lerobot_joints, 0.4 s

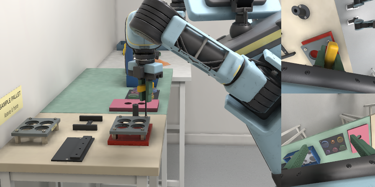R joints 25 120 28 110 126 -99 31, 375 -398 247, 0 0 -100, 0 100 0, 110. L joints 155 16 -112 106 122 -72 142, 425 31 114, 0 0 -100, -90 45 0, 15. Torso joints 384. Base. Camera 127 1398 511, 22 -94 -26, -98 -22 -2
{"right_j1.pos": 25.1, "right_j2.pos": 119.6, "right_j3.pos": 27.6, "right_j4.pos": 110.2, "right_j5.pos": 126.2, "right_j6.pos": -98.9, "right_j7.pos": 31.4, "right_grip.pos": 100, "left_j1.pos": 154.8, "left_j2.pos": 16.2, "left_j3.pos": -111.8, "left_j4.pos": 106.4, "left_j5.pos": 121.7, "left_j6.pos": -72.4, "left_j7.pos": 142.0, "left_grip.pos": 14, "t1.pos": 384.4, "forward.pos": 0.0, "left.pos": 0.0, "turn_left.pos": 0.0}

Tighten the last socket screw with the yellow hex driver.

{"right_j1.pos": 25.2, "right_j2.pos": 119.7, "right_j3.pos": 27.6, "right_j4.pos": 110.2, "right_j5.pos": 126.2, "right_j6.pos": -98.9, "right_j7.pos": 31.5, "right_grip.pos": 100, "left_j1.pos": 148.3, "left_j2.pos": 18.2, "left_j3.pos": -104.9, "left_j4.pos": 106.6, "left_j5.pos": 116.0, "left_j6.pos": -78.0, "left_j7.pos": 105.1, "left_grip.pos": 0, "t1.pos": 383.9, "forward.pos": 0.0, "left.pos": 0.0, "turn_left.pos": 0.0}
